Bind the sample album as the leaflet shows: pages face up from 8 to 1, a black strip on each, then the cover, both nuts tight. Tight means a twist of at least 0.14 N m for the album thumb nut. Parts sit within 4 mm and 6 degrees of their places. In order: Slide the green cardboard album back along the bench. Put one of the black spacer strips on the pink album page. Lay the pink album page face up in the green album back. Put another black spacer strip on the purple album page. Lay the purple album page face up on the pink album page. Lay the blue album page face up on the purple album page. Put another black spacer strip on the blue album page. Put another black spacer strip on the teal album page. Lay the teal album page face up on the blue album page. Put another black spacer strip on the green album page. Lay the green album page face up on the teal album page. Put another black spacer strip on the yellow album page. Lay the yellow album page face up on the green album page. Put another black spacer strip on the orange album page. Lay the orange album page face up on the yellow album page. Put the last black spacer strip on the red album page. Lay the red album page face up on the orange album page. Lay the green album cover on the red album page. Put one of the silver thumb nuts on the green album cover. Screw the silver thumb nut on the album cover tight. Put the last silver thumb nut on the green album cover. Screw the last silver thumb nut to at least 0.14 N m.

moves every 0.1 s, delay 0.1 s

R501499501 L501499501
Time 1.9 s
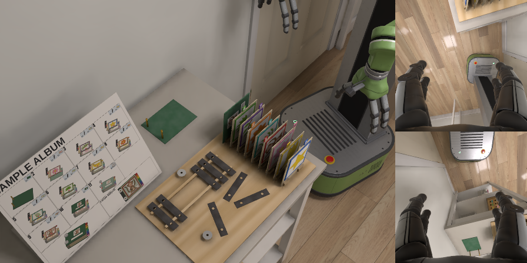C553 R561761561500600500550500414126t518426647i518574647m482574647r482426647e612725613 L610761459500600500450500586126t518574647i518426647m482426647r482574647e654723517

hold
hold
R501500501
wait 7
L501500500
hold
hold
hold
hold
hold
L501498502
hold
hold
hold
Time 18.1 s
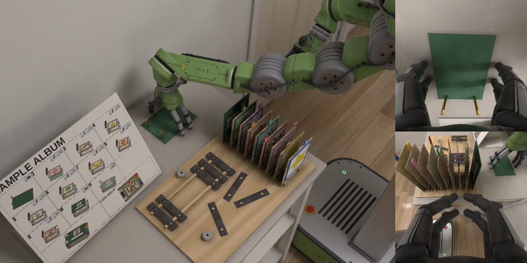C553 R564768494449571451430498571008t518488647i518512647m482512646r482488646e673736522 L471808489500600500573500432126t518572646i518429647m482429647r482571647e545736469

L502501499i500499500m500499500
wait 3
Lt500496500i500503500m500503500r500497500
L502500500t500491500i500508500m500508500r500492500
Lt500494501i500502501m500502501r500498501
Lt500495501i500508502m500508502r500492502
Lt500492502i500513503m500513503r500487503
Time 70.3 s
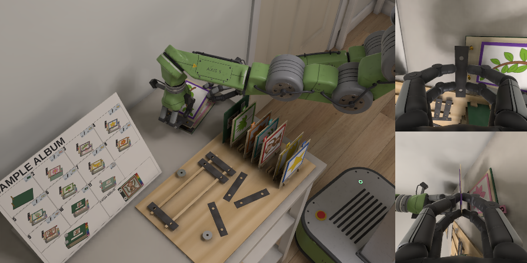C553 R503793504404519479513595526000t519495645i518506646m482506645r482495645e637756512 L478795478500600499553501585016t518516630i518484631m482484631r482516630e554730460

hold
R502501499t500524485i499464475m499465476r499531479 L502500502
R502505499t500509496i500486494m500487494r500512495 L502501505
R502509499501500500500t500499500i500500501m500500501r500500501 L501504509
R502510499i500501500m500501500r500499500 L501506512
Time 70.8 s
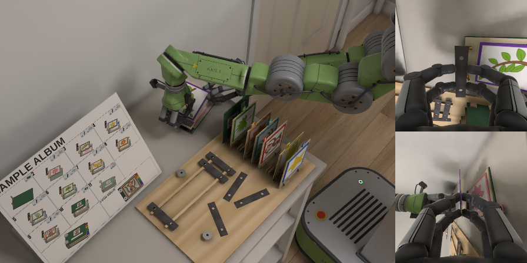C553 R503795504404519479514595526000t519495646i518507646m482507646r482495645e636755512 L479795479500600499553501585016t518516630i518484631m482484631r482516630e554730461

R502507500t500499499i500501499m500501499r500499499 L502507512
R502502500t500499499i500502499m500501499r500499499 L502506509500500501500
Rt500494499i500505499m500505499r500495499 L502506504
R503499499500500499500t500492500i500509500m500508500r500491500 L502507501
R503500498501500495500t500493501i500507501r500492501 L502505500
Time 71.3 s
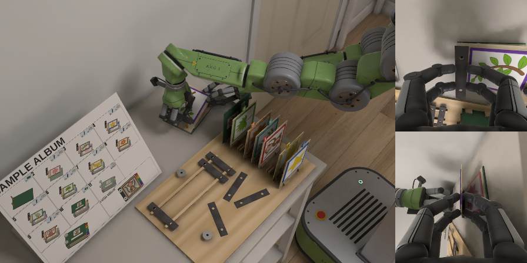C553 R503798504404520479514595527004t519491645i518511646m482510646r482491645e633752512 L478799484500600499553501585016t518516630i518484631m482484631r482516630e553730463

R503501499502501492500m500504501 L502504500
R502500501503503491500t500498501i500501500 L502504500
R502499501504503489500e502502497 L502505500
R502499501504503488500 L501505500
R504502503504504487500 L502506499
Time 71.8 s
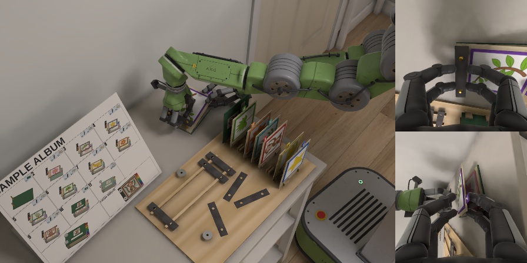C553 R504799504407533482526592530018t519483647i518518647m482517646r482484646e635754511 L478802484499600499553501585016t518516630i518484631m482484631r482516630e553731463

R508501504503504489500 L501507500
R514501504502503492500 L502508500
R518496504 L502507500
R518489503501500498500t500504500i500497500m500497500r500502500 L502507500t500497499i500505498m500506497r500494497
R519487501502498500500t500505500i500495500m500495500r500504500 L502505500t500499499i500502499m500502499r500498499
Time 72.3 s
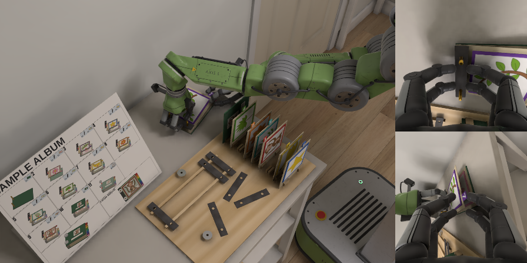C553 R509800506413548488542585533018t519483647i518518646m482517646r482484646e642759510 L478807484500600499553501585016t518516630i518484631m482484631r482516630e553733463

R521487497503497501500i500499500 L502503499t500501500i500499500m500499500r500501500
R524487493504495501500t500509496i500488495m500487495r500512495 Lt500502500i500498500m500498500r500502500
R528486489505493502500t499500500i500498500m500499500r500502500 L502498500t500503500i500497500m500497500r500503500
R537485484508489502500t500498501 L502489500
R546485479511486503500i500503502 L502480499
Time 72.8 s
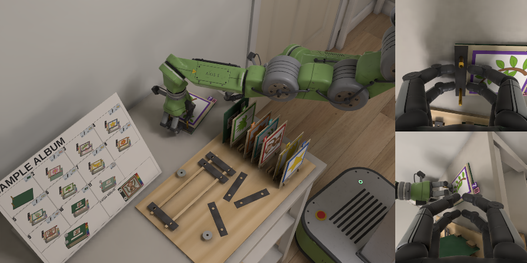C553 R519794504413548485539583540001t518492645i518509644m482507644r482492644e651766509 L478809484500600499553501585020t518518630i518482631m482482631r482518630e553733463

R549484477512484504500i500501501r500498501 L502473496t500501501
R549485476512484503500 L503471490500501500500r500500501e502496495
R546486476512484503500 L506475477499504500500
R543487476512484503500 L507479464500506500500
R538489477512484503500 L509485453500507499500
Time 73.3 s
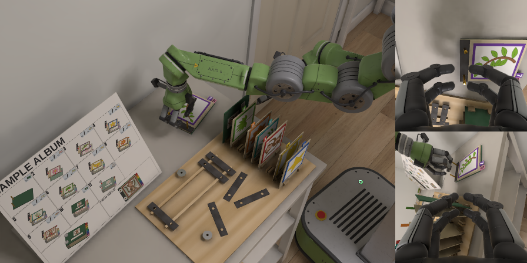C553 R545786491417548473520572567008t519488647i518512647m482512646r482488646e674775507 L480796477499600498556502583023t518520631i518481631m482481631r482519631e556733459

R534488477512484504500 L510487445500508499500
R530490477512484503500 L511489442500508499500
R526491478512484503500 L511489442500508499500
R521492478512483503500 L510489443499509499500
R518494479512483503500 L510489443499509500500
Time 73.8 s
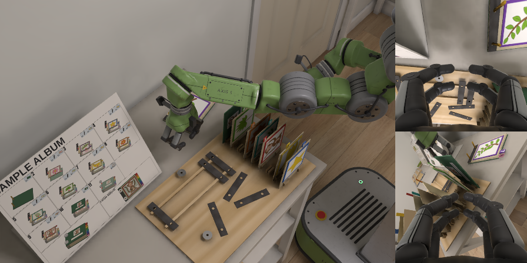C553 R561781480423551462496556583007t519488647i518512647m482512646r482488646e681777507 L484790449499600499567501574023t518520631i518481631m482481631r482519631e562734446

R515493479512484503500 L511489443500509500500
R514494479512485503500 L511489442500508499500e504500476
R514494478512484503500e493500497 L511488442500508499500e500500476
R514494479512484503500e492499497 L510488442499508500500
R514493479512485503500e492498496 L510488443499509500500
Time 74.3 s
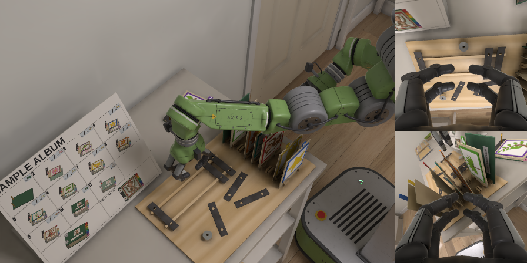C553 R568779470431556454472538588007t519488647i518512647m482512646r482488646e680777506 L488785422500600500576500564023t518520631i518481631m482481631r482519631e564735436

R514494479512485503500e491498496 L511489443500509499500
R515493478512484503500e490497495 L511489443500508500500
R515493477512484502500e489497493 L511489443499508500500
R516493477512485502500e489497492 L511489443499508500500
R515493478511486503500e489497492 L511488443500509500500
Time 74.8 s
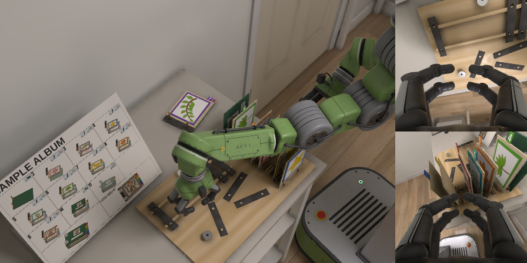C553 R575776458441564450447516583007t519488647i518512647m482512646r482488646e676776503 L493780393500600500585500552023t518520631i518481631m482481631r482519631e563732422

R514493480509487502500e490497492 L511488443500509500500
R512494483508489502500e490497492 L511488443499508500500
R509495488506492501500e492497493 L511488445499508500500
R507497491504494501500e494498495 L510489450499507500500
R504498495502497500500e496498496 L507492463499505501500
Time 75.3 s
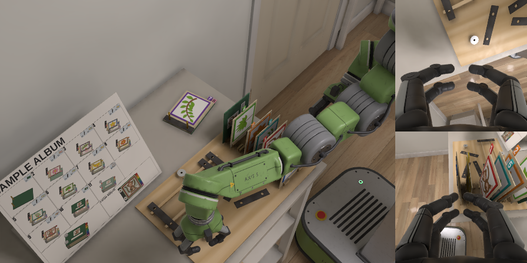C553 R581773449449570450431501572007t519488647i518512647m482512646r482488646e672775500 L497774363501600501592499538023t518520631i518481631m482481631r482519631e560725406

R502499498501499500500e497499498 L505495477499504501500
Re498499498 L503497490
R501500501e498500499
Re498500499
Re498500499
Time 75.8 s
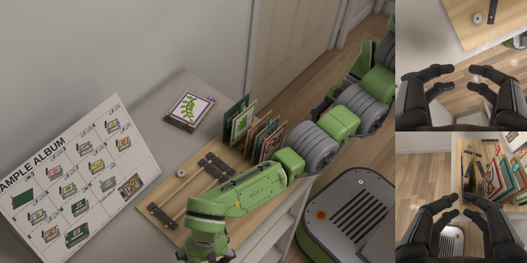C553 R582773447450571450429500570007t519488647i518512647m482512646r482488646e672775499 L499772352500600500595500532023t518520631i518481631m482481631r482519631e559721399

Re498499499
Re499499499
Re499499499
Re499499499
Re498499499
Re498500499
R501500501e498500499 L501499502
Re499499499
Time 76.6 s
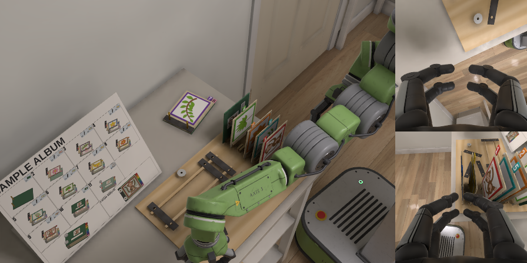C553 R582773447450571450429500570007t519488647i518512647m482512646r482488646e672775499 L499772352500600500595500533023t518520631i518481631m482481631r482519631e559721399

R501500501e499499499
Re499499499
Re498500499
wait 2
R500499500
R499499498
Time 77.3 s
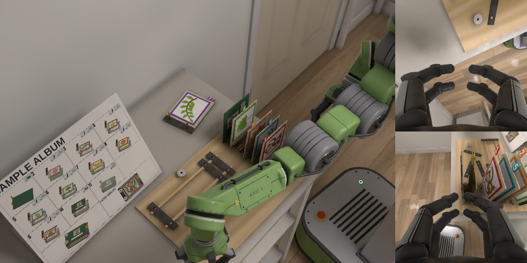C553 R582773447450571450429500570007t519488647i518512647m482512646r482488646e672775499 L499772352500600500595500533023t518520631i518481631m482481631r482519631e559721399

R496498496
R492496492500499500500
R487496488
R485497486
R486498487499500499500
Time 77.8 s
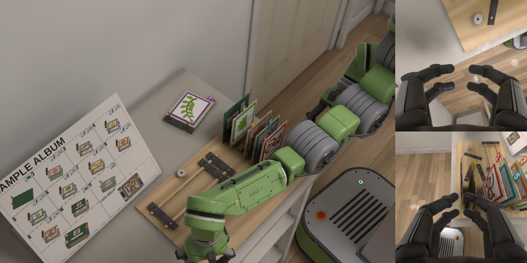C553 R577772443451571449428500569007t519488647i518512647m482512646r482488646e667773497 L499772352500600500595500533023t518520631i518481631m482481631r482519631e559721399

R490501490
R494504493
R497506495
R498505496500500501500t500503500i500497500m500498500r500502500
R499503498t500505500i500495500m500495500r500504500
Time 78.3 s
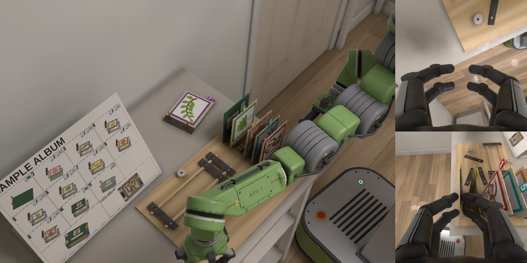C553 R572774439452571449428501569006t519489647i518512647m482511646r482489646e663771495 L499772352500600500595500533023t518520631i518481631m482481631r482519631e559721399

R499501499t500505500i500495500r500504500
Rt500505500i500495500m500495500r500505500
Rt500501500i500499500m500501500r500505500
Rt500513494i500482491m500482491r500516492
Rt500525484i500465476m500465476r500532478
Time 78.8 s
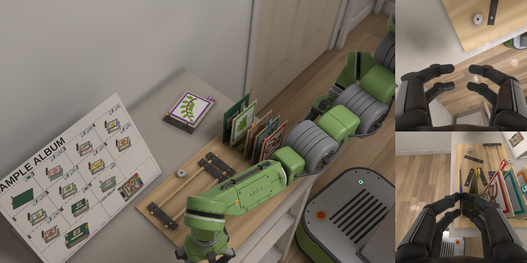C553 R572774438451571449428501569000t519493647i518508647m482509647r482494647e663771495 L499772352500600500595500533023t518520631i518481631m482481631r482519631e559721399

Rt500532476i500455462m500455463r500541465
R502496501i500456463m500456464
R502493501i500457464r500539468
R503487502t500530478m500457465
R505482505 L502499501
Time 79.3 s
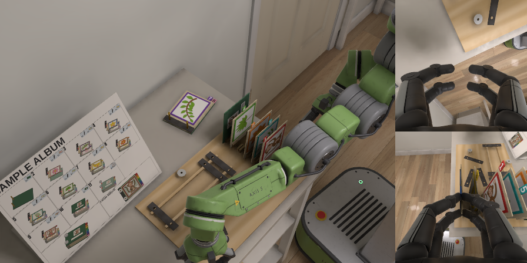C553 R572772439451571449428500569000t519495645i518506646m482507646r482496645e662771495 L499772352500600500595500533023t518520631i518481631m482481631r482519631e559721399

R514483514501500499500 L502502506
R523487523502500498500 L503506513
R530492530502500497500 L506512524
R533494534502500497500 L507516534
R532496536502501497500 L508521542
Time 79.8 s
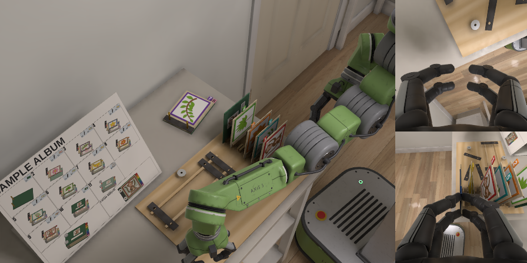C553 R584766450453573451428501570000t519496645i518506646m482507646r482496645e666773498 L500777361500600499595500533023t518520631i518481631m482481631r482519631e563728406

R528497537501501497500 L508523545
R520499537499503497500 L508525545
R510501538496505497500 L508525545
R498504540492508498500 L508525544
R489506542489510498500 L508523542
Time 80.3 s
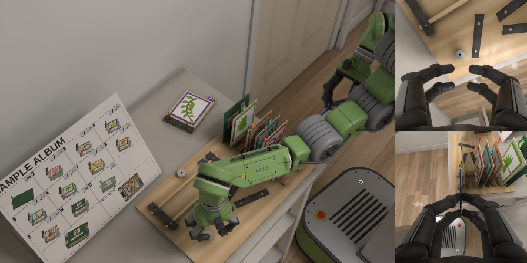C553 R591765470452572450434507574000t519496645i518506646m482507646r482496645e674776506 L504790384500600499595501533023t518520631i518481631m482481631r482519631e571741420

R482507543487512498500 L507520538
R480507542486513499500 L506517532
R478507543486514499500 L505513524
R478507542486514499500 L504509517
R477506542486514500500e500500506 L503505510e502506503
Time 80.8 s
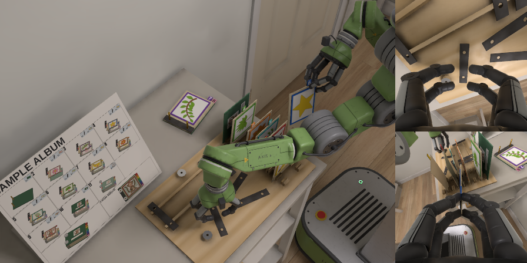C553 R581768490444562445450527582000t519496645i518506646m482507646r482496645e677776510 L507798398500600499595500533023t518520631i518481631m482481631r482519631e577747428

R477507541486514500500 L502502504e501504501
R475507540486514500500e498500505 Le499502499
R472507536486514499500
R467508530486514499500
R463509524486514499500
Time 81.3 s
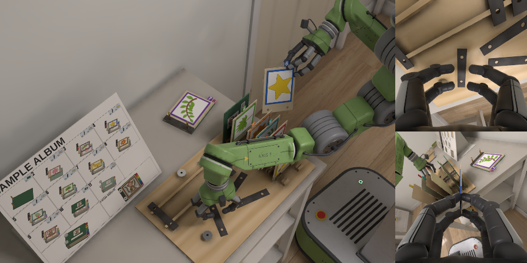C553 R567772510432549446470549582000t519496645i518506646m482507646r482496645e675775516 L507799400500600500595500533023t518520631i518481631m482481631r482519631e577749429

R458510518486514500500
R454510513486514500500
R453510506487514499500
R455509502486514499500
R458508498486514499500
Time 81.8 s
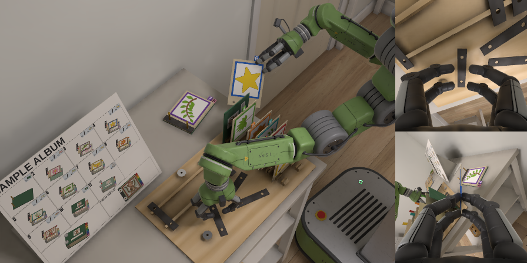C553 R544777518421537452489569571000t519496645i518506646m482507646r482496645e665772519 L507799400500600500595500533023t518520631i518481631m482481631r482519631e578749429

R460508494486514500500
R463507490486514500500
R466507488486514499500
R468506486486514499500
R469506485487514499500
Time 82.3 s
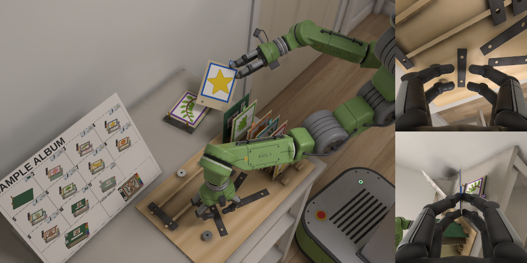C553 R524781515411528464505585552000t519496645i518506646m482507646r482496645e655768518 L507799400500600500595500533023t518520631i518481631m482481631r482519631e578749429

R472506486488513499500
R475504487489511500500
R480503489490509500500
R484502491492507500500
R489501493495505500500
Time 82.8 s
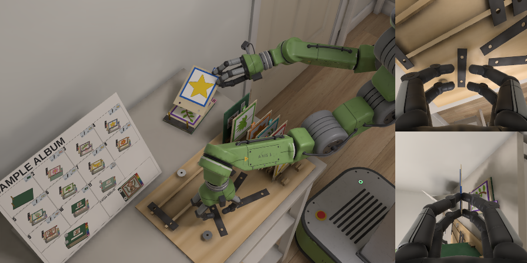C553 R510784511406523476515594531000t519496645i518506646m482507646r482496645e646763515 L507799400500600500595500533023t518520631i518481631m482481631r482519631e578749429

R493501494497503500500
R497500496498502500500
R499499498
hold
Ri500456463
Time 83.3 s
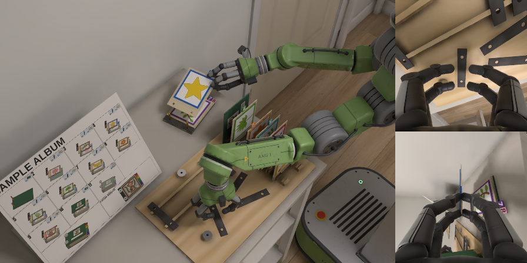C553 R507785509405522479516595526000t519496645i518506646m482507646r482496645e643761513 L507799400500600500595500533023t518520631i518481631m482481631r482519631e578749429

hold
hold
hold
R502499500
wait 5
R502498499
hold
hold
hold
hold
Re500499500 Le499490499
